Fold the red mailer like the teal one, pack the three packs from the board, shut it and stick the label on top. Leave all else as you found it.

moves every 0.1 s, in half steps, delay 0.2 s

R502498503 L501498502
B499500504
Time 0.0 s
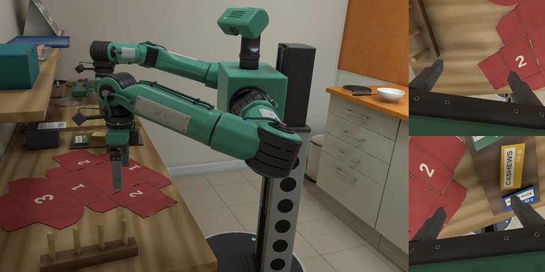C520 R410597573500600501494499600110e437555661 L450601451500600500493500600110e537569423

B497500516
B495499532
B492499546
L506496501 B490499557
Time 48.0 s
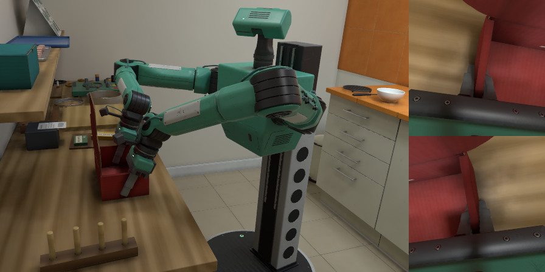C520 R425629533464592487466500594009e419570629 L443630481456588484466500594009e539543444

R503518501494498513507
R504518502
hold
hold
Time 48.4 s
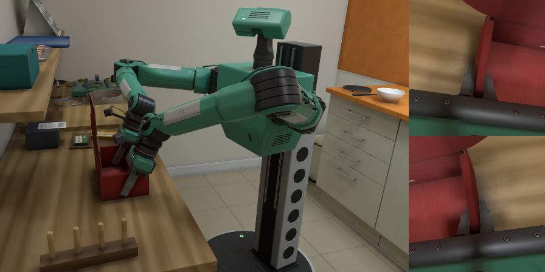C520 R425631533456589484466500594010e419571629 L443630481456588484466500594009e539543444

R502504503498500501520 L505498492500500500521
R502492503498500501533 L510488489500500500531
R501446502500498500500 L509452492501500497500e520476502
R500398504501500497510 L504412500501500497513e523458509
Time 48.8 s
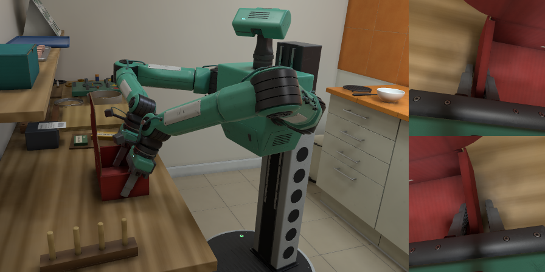C520 R425631533457589485466500594043e419570629 L444630480457589484466500594037e541543443

R493390526500504493500 L504394500502500496500e526458507
R482416549501508490507 L512402493506500494500e533470500
R467462580503512489500 L531434471512500500500e562496478
R459502604504516491506 L556468450516500507500e595524456
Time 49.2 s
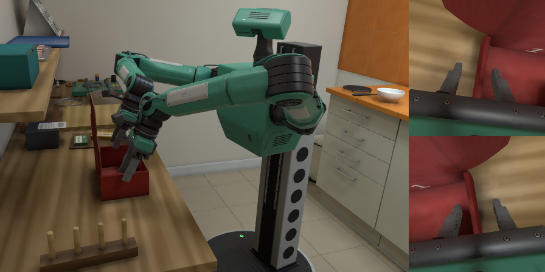C520 R423611539461591486469501595060e420561636 L446610479459590486466499594050e548535444

R457518615502518492500 L570486439521500511500e613544450
R459520618502520492507 L574492437521498511500e619554456
R459520618502520492500 L574494437519498512500e616558467
R456520618504518491506 L572494438519500512500e614560475
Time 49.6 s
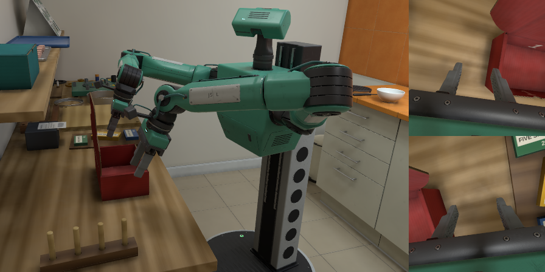C520 R414613562466594492481501598073e423564659 L459605466454589499466484593050e572542435

R455518613504518491500 L571492436521500511500e611562485
R459518608502518492503 L567494441518500510500
R468516591500516493500 L543496463510498505500
R474512571501512494500e526504550 L514498489
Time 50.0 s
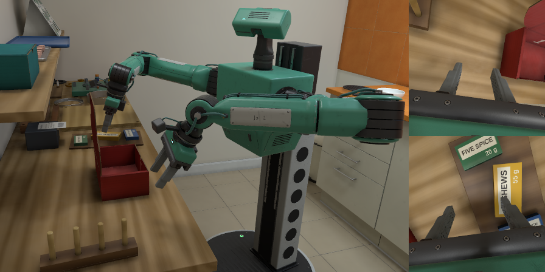C520 R404617587472596498495501600082e430569681 L474604452446584511468467589050e596556431

R483508541e514496522 L498498501500500500500
Re503498505
hold
hold
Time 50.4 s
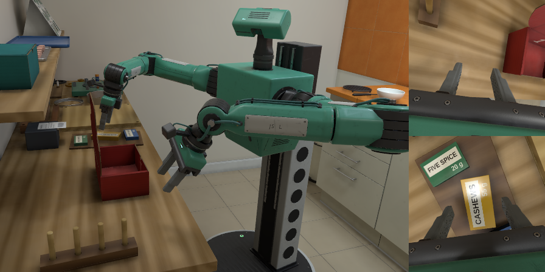C520 R401619597474597500500500600082e434570688 L476604451446583512468466588050e599558431

hold
hold
R501498502 L503498501
R499498503 L504496500
hold
